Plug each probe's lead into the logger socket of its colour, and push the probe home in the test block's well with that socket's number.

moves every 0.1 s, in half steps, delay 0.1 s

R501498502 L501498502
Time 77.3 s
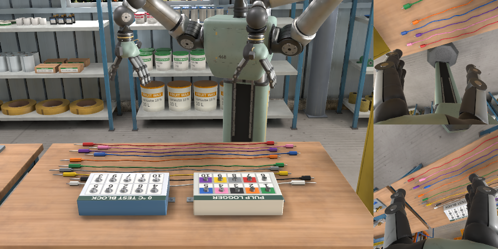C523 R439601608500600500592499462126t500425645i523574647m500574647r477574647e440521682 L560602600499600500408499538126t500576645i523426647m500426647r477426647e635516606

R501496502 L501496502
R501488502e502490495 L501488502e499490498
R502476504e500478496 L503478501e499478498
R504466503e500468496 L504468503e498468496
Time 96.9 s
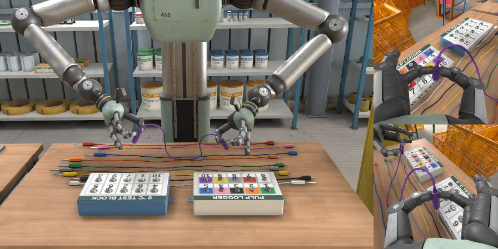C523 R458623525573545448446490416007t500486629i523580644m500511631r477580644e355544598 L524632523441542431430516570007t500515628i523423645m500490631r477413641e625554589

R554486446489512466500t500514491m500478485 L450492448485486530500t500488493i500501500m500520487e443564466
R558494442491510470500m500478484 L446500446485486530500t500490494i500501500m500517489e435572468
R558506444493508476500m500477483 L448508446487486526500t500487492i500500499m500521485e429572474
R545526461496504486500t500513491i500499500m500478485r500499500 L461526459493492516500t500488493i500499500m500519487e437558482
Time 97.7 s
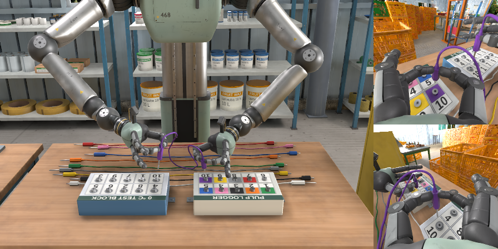C523 R475629508577520439438499421007t500486629i523578645m500511631r477578645e371565584 L508639506442516420419504559007t500515628i523423646m500490631r477413641e603577580

hold
Li500499500
hold
hold
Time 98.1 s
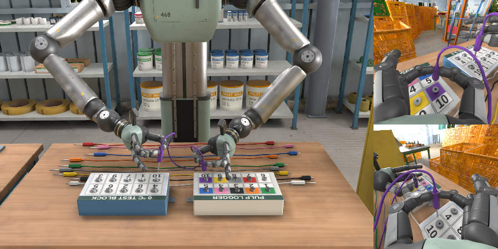C523 R475630508577520439438499421007t500486629i523577645m500511631r477577645e372566583 L508640506442516420419504559007t500515628i523423646m500490631r477413641e602578580

hold
hold
hold
L500498502
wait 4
R492508502 L502506508
R486518504 L504512514
R490524504 L502514514
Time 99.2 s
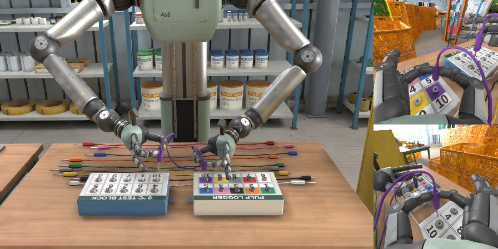C523 R474631508577520439438499421007t500486629i523577645m500511631r477577645e372566584 L508641506442516420419504559007t500515628i523423646m500490631r477413641e602578580

R496522504 L502514508
R500516500 L500512502
R502510500500502500500 L498510498
R502508500 L498508498
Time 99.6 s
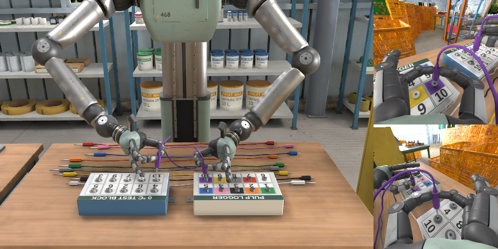C523 R473636508577520439438499421007t500486629i523577645m500511631r477577645e374569584 L509644508442516420419504559007t500515628i523423646m500490631r477413641e601580582

R502506502 L500506500
R498506504 L502506504
R492506508 L504506506500500498500
R484508512500500504500 L510506510502498488500
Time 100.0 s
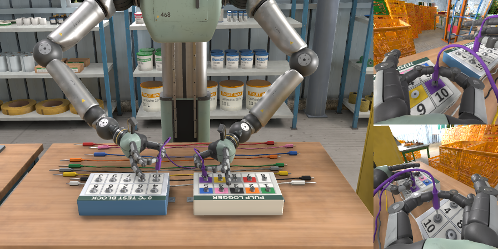C523 R473638508576520439438499422007t500486629i523577645m500511631r477577645e375570584 L509646507442516420419504559007t500515628i523423646m500490631r477413641e600581582

R480512515502500508500e490486498 L518508513503498478500t500487492i500499499m500521486
R486510510t500513491m500478485e492488496 L516508511503498482500t500485490m500524482
R494502504i500499500r500499500 Lt500482487m500527479
Rt500514491m500478484 Lt500480484m500529476
